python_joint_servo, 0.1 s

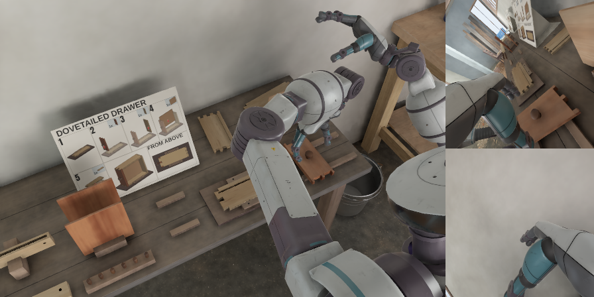R joints 50 38 2 116 81 -35 53, 741 -237 471, 29 96 2, 91 -28 32, 119, tips 21 -14 152, 30 130 154, 6 130 155. L joints 115 -7 -106 70 98 -115 161, 639 -165 103, -26 1 -97, 0 -100 -1, 104, tips 22 4 153, 30 -120 155, 6 -121 154. Torso joints 452. Base. Camera -43 493 1266, 56 -26 -79, -46 -89 -3
right.servo_j([0.869, 0.660, 0.028, 2.016, 1.406, -0.618, 0.926])
right.gripper.move(0.119)
right.move_thumb(0.021, -0.014, 0.152)
right.move_index(0.030, 0.130, 0.154)
right.move_middle(0.006, 0.130, 0.155)
left.servo_j([2.009, -0.115, -1.853, 1.226, 1.714, -2.000, 2.818])
left.gripper.move(0.104)
left.move_thumb(0.022, 0.004, 0.153)
left.move_index(0.030, -0.120, 0.155)
left.move_middle(0.006, -0.121, 0.154)
torso.move(0.452)
base.move(0.000, 0.000, 0.000)

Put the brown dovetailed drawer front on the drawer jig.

right.servo_j([0.872, 0.660, 0.028, 2.017, 1.404, -0.618, 0.929])
left.servo_j([1.959, -0.128, -1.842, 1.183, 1.652, -2.003, 2.792])
torso.move(0.451)
